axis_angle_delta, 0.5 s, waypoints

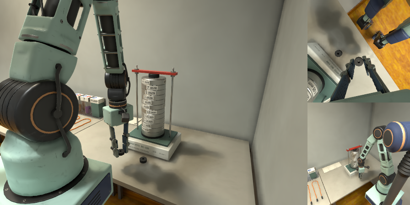R 330 13 82, 0 0 -100, -89 46 0, 30. Base. Camera -173 -297 465, 90 31 -31, 33 -94 2

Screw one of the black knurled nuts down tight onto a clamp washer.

position: 5.3 0.7 10.9; rotation: 0.02 0.01 1.00 35.7; gripper: 2.0
